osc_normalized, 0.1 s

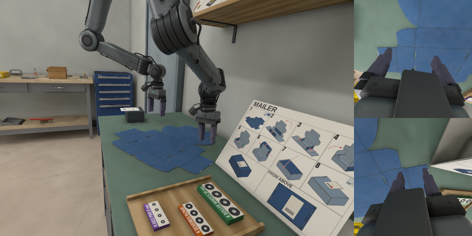R 395 -122 84, 5 -9 -99, 51 -85 10, 44. L 239 174 130, 0 0 -100, 37 -93 0, 94. Base. Camera 5 -790 395, 33 90 -29, 94 -33 6

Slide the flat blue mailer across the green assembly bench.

[0.008, 0.004, -0.075, 0.000, 0.000, 0.000, 0.91, 0.000, 0.000, 0.000, 0.000, 0.000, 0.000, -1.00, 0.000, 0.000, 0.000]
